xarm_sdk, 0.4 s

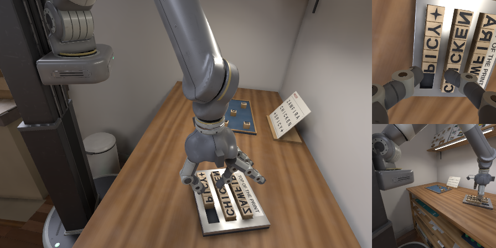R 433 -474 84, 12 0 -99, 99 3 12, 29, tips 0 -27 176, 30 121 160, 0 25 179, -30 121 160. Base. Camera 282 -809 484, 19 83 -53, 98 -20 5
arm.set_servo_cartesian([433.4, -473.7, 84.3, 172.9, 0.4, 91.7])
arm.set_gripper_position(163)
arm.move_thumb(0.0, -27.4, 176.1)
arm.move_index(30.3, 121.0, 159.9)
arm.move_middle(0.0, 25.0, 178.5)
arm.move_ring(-30.3, 121.1, 160.2)
base.move(0.0, 0.0, 0.0)

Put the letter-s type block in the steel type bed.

arm.set_servo_cartesian([473.8, -395.6, 89.2, 174.1, 0.2, 65.3])
arm.set_gripper_position(168)
arm.move_thumb(0.0, -28.2, 176.1)
arm.move_index(30.3, 124.0, 156.9)
arm.move_middle(0.0, 26.1, 178.7)
arm.move_ring(-30.3, 124.4, 156.9)
base.move(0.1, 0.0, 0.0)
